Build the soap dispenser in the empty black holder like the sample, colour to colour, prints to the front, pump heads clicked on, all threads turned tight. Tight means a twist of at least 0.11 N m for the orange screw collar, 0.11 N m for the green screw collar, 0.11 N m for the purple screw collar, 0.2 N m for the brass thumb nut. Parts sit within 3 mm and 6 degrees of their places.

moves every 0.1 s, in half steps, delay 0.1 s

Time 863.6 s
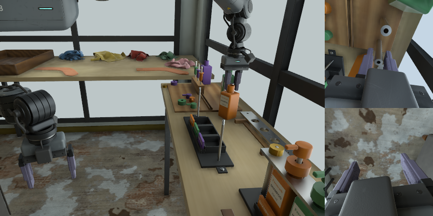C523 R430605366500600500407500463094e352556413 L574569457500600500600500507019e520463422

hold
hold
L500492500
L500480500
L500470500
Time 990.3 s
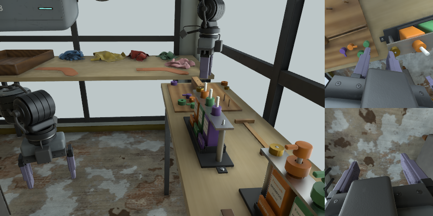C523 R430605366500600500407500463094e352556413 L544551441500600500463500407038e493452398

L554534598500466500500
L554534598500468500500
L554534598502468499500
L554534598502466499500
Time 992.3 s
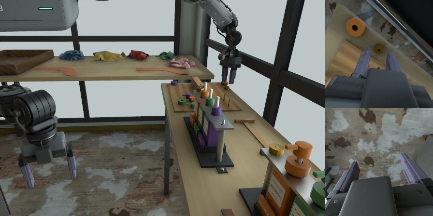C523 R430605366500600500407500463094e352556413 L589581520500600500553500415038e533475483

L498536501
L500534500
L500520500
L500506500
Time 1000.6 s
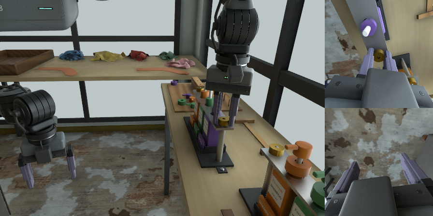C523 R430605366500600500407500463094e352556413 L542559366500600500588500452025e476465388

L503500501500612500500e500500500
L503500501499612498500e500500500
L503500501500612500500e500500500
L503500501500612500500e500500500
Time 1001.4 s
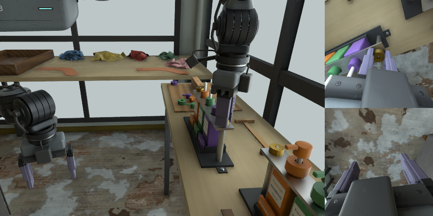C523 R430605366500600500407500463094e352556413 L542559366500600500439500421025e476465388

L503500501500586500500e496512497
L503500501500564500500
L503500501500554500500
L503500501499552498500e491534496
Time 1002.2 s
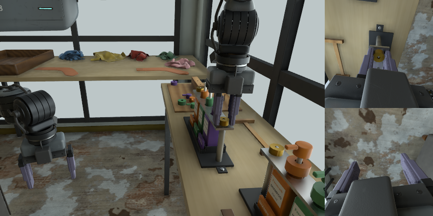C523 R430605366500600500407500463094e352556413 L542559366500600500400500502025e475473387

L503500501500500500510
L503500501500500500509
hold
hold
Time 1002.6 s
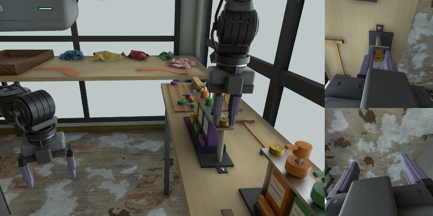C523 R430605366500600500407500463094e352556413 L542559366500600500400500503030e475473387

L500500500500496500500
L497500499500464500500e500470500
L497500499500420500500e504448503
L500498500500394500500
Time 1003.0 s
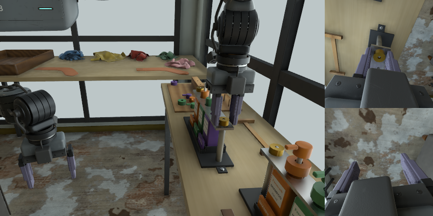C523 R430605366500600500407500463094e352556413 L542559366500600500402500482034e475471387

L500500500500388500500e507470505
L500502500500388500500
L500500500500388500500
L499498498500388500500
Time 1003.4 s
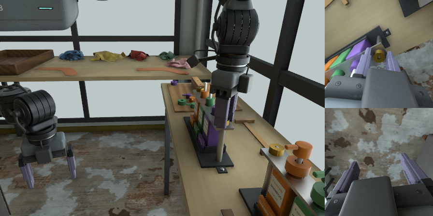C523 R430605366500600500407500463094e352556413 L542560366500600500449500414034e477463388

L499498498500388500500
L500500500500388500500
L501500502500388500500e515468513
L500500500500388500500e512476510
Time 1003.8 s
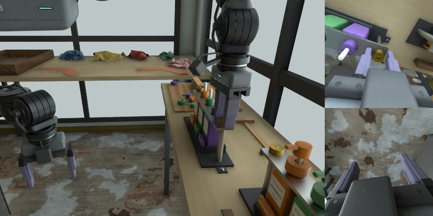C523 R430605366500600500407500463094e352556413 L542560366500600500532500405034e478458390

L500500500500388500500e504490504
L500500500500388500500e501496502
L500500500500388500500e497502499
L500500500500388500500e497500499
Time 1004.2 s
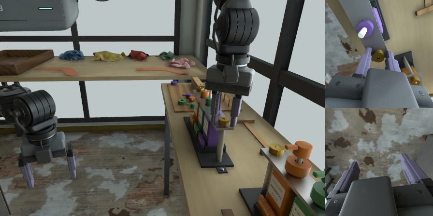C523 R430605366500600500407500463094e352556413 L542559366500600500593500463034e480454391

L500500500500388500500e500500500
L502500499500388500500e500500500
L500500500500386500500e499504498
L500500500500386500500e497500499
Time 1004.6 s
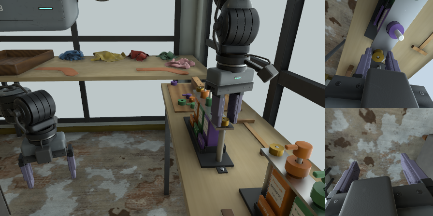C523 R430605366500600500407500463094e352556413 L542559366500600500588500547034e480454391

L500500500500388500500e500498500
L500500500500388500500e500498500
L500500500500388500500e500500500
L500500500500388500500e500500500
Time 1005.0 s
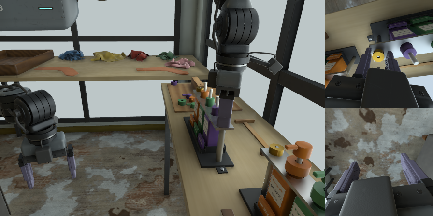C523 R430605366500600500407500463094e352556413 L542559366500600500522500598034e480454391

L500500500500388500500e501496502
L500500500500388500500e503498501
L500500500501388502500e500502500
L500500500500388500500
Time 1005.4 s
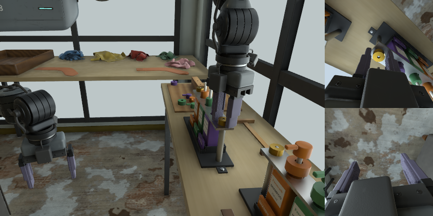C523 R430604366500600500407500463094e352556413 L542559366500600500440500580034e480454391

L500500500500388500500
L500498500500400500500
L500500500500416500500
L500500500500426500500e521470521
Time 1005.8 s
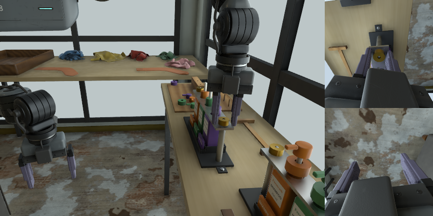C523 R430605366500600500407500463094e352556413 L542559366500600500401500513034e482450393

L500500500500448500500e529466526
L500500500500478500500
L500500500
L500500500500500500500
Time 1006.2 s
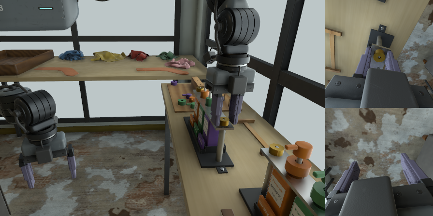C523 R430605366500600500407500463094e352556413 L542559366500600500402500482034e486444397

L500500500500500500481
hold
hold
hold
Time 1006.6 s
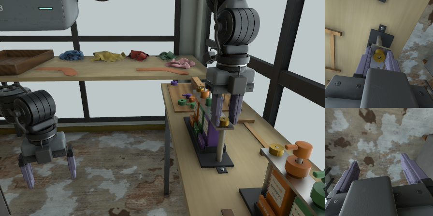C523 R430605366500600500407500463094e352556413 L542559366500600500402500481034e486444397

hold
hold
hold
L502500499500530500500
L502500499500576500500
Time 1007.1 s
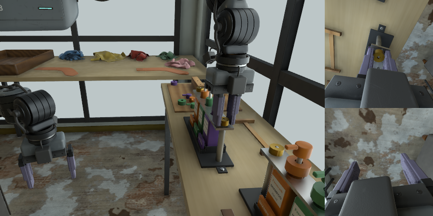C523 R430605366500600500407500463094e352556413 L542560366500600500402500482025e486444397

L503500501500604500500e478532478
L503500501500612500500e469552469
L503500501500614500500
L502500499501614497500e476544479
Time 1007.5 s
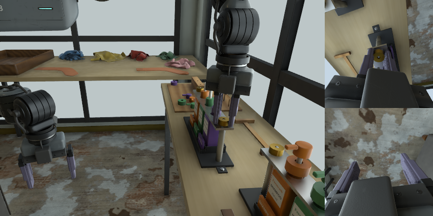C523 R430605366500600500407500463094e352556413 L542560366499600500413500549025e482451393

L502500499501614497500
L502500499500614500500
L502500499500614500500
L503500501499612498500e489524492
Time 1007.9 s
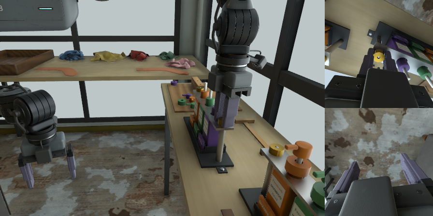C523 R430605366500600500407500463094e352556413 L542560366499600500481500598025e478460389

L503500501499612498500
L503500501500612500500e494514496
L501500502500612500500e497506499
L501500502500612500500e497504499
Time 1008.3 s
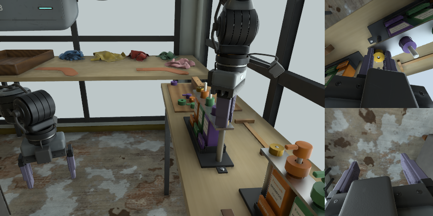C523 R430605366500600500407500463094e352556413 L542560366500600500563500578024e476465388

L501500502500614500500e500500500
L501500502500614500500e500496500
L503500501500612500500e500500500
L503500501500612500500e500500500
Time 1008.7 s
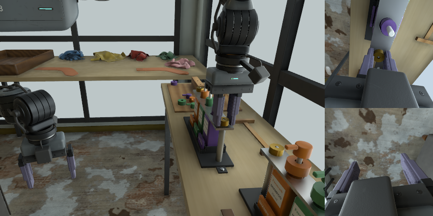C523 R430605366500600500407500463094e352556413 L542560366500600500600500502024e476465388

L503500501500612500500e500500500
L503500501500612500500e500500500
L503500501500612500500e500500500
L503500501500612500500e500500500
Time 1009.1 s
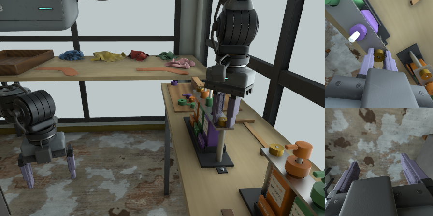C523 R430605366500600500407500463094e352556413 L542560366500600500567500426024e476465388

L503500501500614500500e500500500
L503500501500612500500e503498501
L503500501500612500500e500500500
L503500501500612500500e500502500
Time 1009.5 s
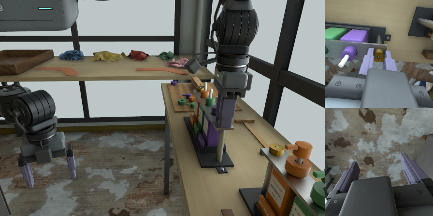C523 R430605366500600500407500463094e352556413 L542560366500600500487500401024e476465388

L503500501500614500500e500502500
L503500501500612500500e500502500
L503500501500596500500
L503500501500570500500
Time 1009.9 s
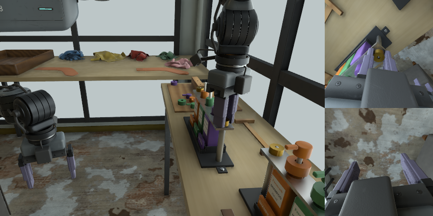C523 R430605366500600500407500463094e352557413 L542560366500600500416500446024e476465388

L503500501500556500500
L503500501500552500500
L503500501500544500500e496540496
L502500499500524500500
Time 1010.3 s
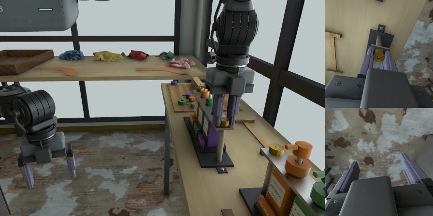C523 R430605366500600500407500463094e352557413 L542560366500600500400500491024e475469387

hold
hold
hold
L503500501500500500510
hold
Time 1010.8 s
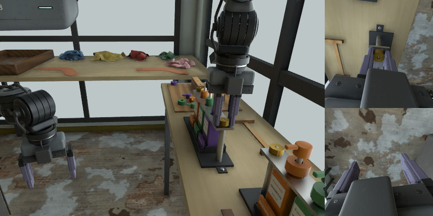C523 R430605366500600500407500463094e352556413 L542560366500600500400500502024e475473387

hold
hold
hold
L497500499
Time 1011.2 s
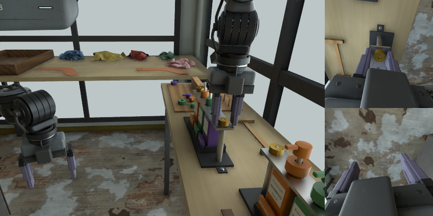C523 R430605366500600500407500463094e352556413 L542560366500600500400500502034e475473387

L497500499500486500500
L500500500500442500500e506462504
L500498500500404500500
L500498500500390500500e507462505
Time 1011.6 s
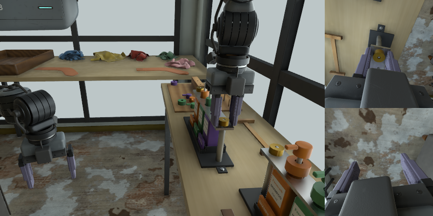C523 R430605366500600500407500463094e352556413 L542560366500600500402500482034e475470387

L500500500500388500500
L499500498500388500500
L500500500500388500500
L500500500500388500500
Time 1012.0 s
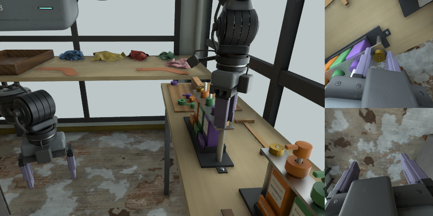C523 R430605366500600500407500463094e352556413 L542560366500600500449500414034e477463388

L500500500500388500500
L500500500500388500500e513468512
L500498500500386500500
L500498500500388500500e508482507
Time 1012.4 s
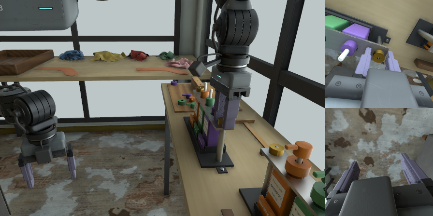C523 R430605366500600500407500463094e352556413 L542560366500600500532500405034e479457390

L500500500500388500500e504494503
L499502498500388500500e500502500
L500500500500388500500e499506498
L500500500500388500500e497500499
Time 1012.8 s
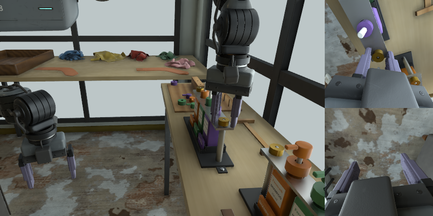C523 R430605366500600500407500463094e352556413 L542560366500600500593500463034e480454391

L500500500500388500500e497500499
L500500500500388500500e500500500
L500500500500388500500e500500500
L500500500500386500500e500500500
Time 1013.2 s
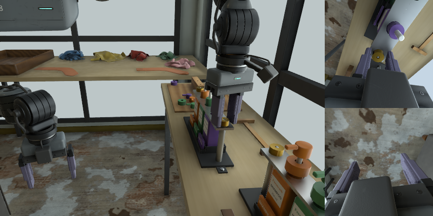C523 R430605366500600500407500463094e352556413 L542560366500600500589500546034e480455391

L500500500500386500500e500500500
L500500500500388500500e497500499
L500500500500388500500e500498500
L500500500500388500500e500498500
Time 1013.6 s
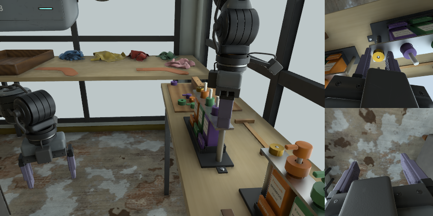C523 R430605366500600500407500463094e352556413 L542560366500600500522500598034e480455391

L500500500500388500500e497502499
L500500500500388500500e500500500
L500500500500388500500e504494503
L502500499500388500500
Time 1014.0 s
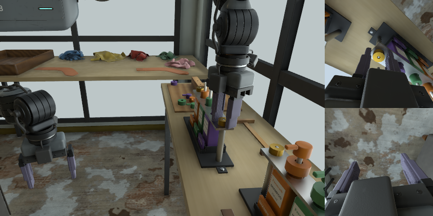C523 R430605366500600500407500463094e352556413 L542560366500600500440500580034e480455391

L500500500501392502500
L500498500501408502500
L501500502500422500500
L500500500499434498500e523464524
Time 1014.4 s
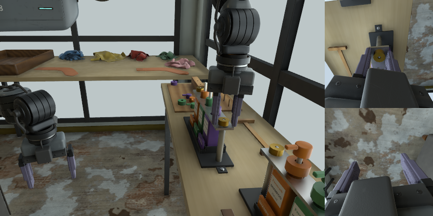C523 R430605366500600500407500463094e352556413 L542560366500600500401500513034e483450394

L498500501500462500500
hold
Le504496503
hold
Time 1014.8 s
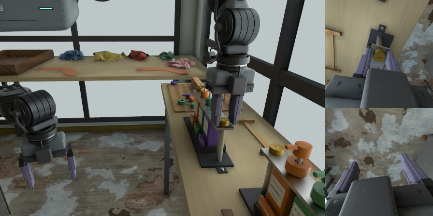C523 R430605366500600500407500463094e352556413 L542560366500600500402500481034e486445397

hold
L502500499500500500481
hold
L500500500
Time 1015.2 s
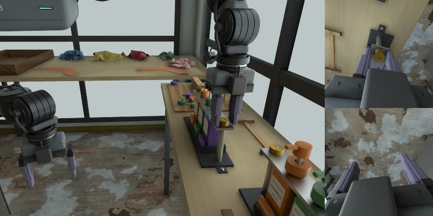C523 R430605366500600500407500463094e352556413 L542560366500600500402500482034e487445397

hold
hold
hold
L501500502502510499500
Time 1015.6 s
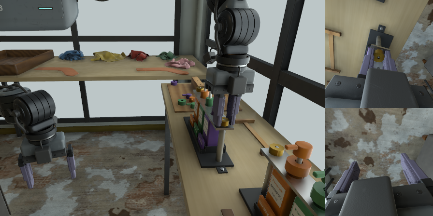C523 R430605366500600500407500463094e352556413 L542560366500600500402500482023e487445397

L501500502502552499490
L503500501500594500500
L503500501499610498500e470540472
L503500501499612498500e466554468
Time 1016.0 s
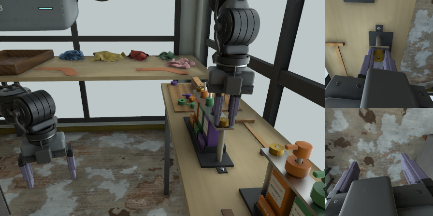C523 R430605366500600500407500463094e352556413 L542560366499600500402499520023e485447395

L503500501501614497500
L503500501501614497500
L503500501499612498500
L503500501499612498500
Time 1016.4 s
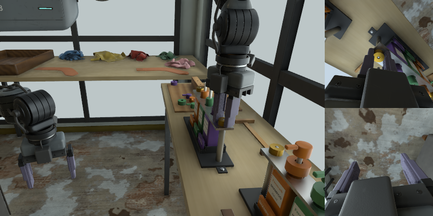C523 R430605366500600500407500463094e352556413 L542560366499600500451500587023e479457390

L503500501499614498500
L503500501499614498500
L503500501499612498500
L503500501499612498500e496510497
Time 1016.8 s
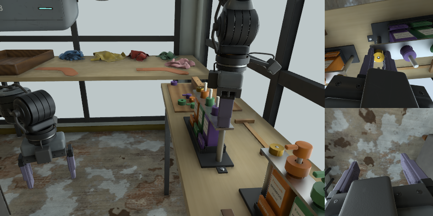C523 R430605366500600500407500463094e352556413 L542560366499600500535500594023e477464388

L503500501499612498500e497500499
L503500501499612498500e497502499
L502500499500612500500e500502500
L502500499500612500500e500498500
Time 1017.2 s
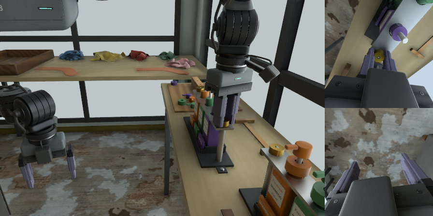C523 R430605366500600500407500463094e352556413 L542560366500600500594500534023e476465388

L502500499500612500500e500500500
L502500499500614500500e497500499
L502500499498614501500e500498500
L502500499498612501500e500502500
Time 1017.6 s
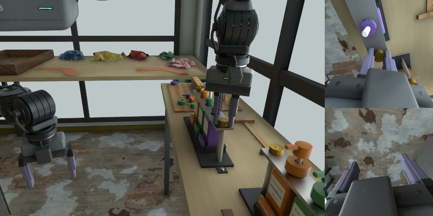C523 R430605366500600500407500463094e352556413 L542560366500600500587500451023e476465388

L501500502500612500500e500500500
L501500502500612500500e503498501
L500500500500612500500e500502500
L500500500500614500500e500502500
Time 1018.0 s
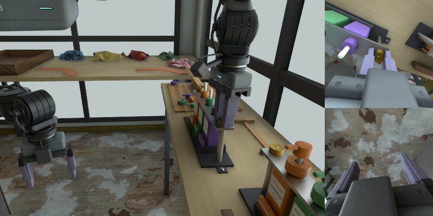C523 R430604366500600500407500463094e352556413 L542560366500600500519500402023e476465388

L501500502500612500500e503498501
L501500502500612500500e503500501
L501500502500612500500e503502501
L501500502500606500500e500504500
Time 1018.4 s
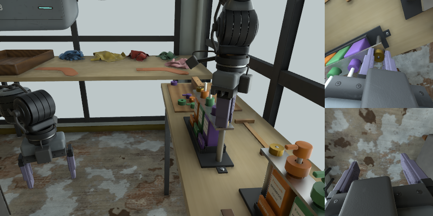C523 R430605366500600500407500463094e352556413 L542560366500600500438500422023e476465388

L501500502500584500500
L501500502500564500500
L501500502500554500500
L503500501500550500500e496536497
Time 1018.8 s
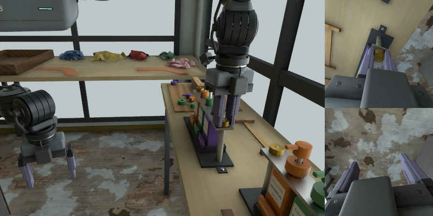C523 R430605366500600500407500463094e352556413 L542560366500600500403500477023e475468387

L503500501500534500500e496544496
hold
L501500502500502500500
hold
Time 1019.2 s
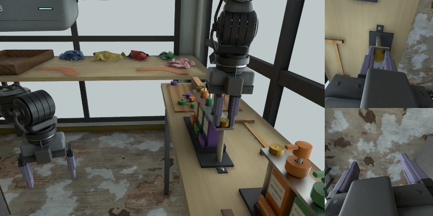C523 R430605366500600500407500463094e352556413 L542560366500600500400500502023e474474387

L501500502500500500511
hold
hold
hold
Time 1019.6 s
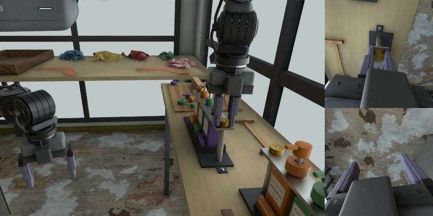C523 R430605366500600500407500463094e352556413 L542560366500600500400500503023e474474387

L500500500500496500500
L502500499500460500500e505468502
L500500500500416500500e509446504
L499498498500394500500
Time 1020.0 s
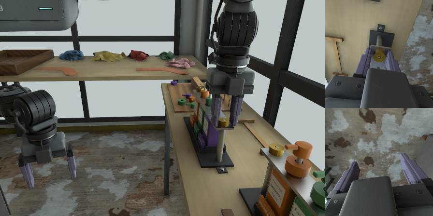C523 R430605366500600500407500463094e352556413 L542560366500600500401500489034e475471387

L499500498500388500500e507470505
L498502501500388500500
L498498501500388500500
L500498500500388500500
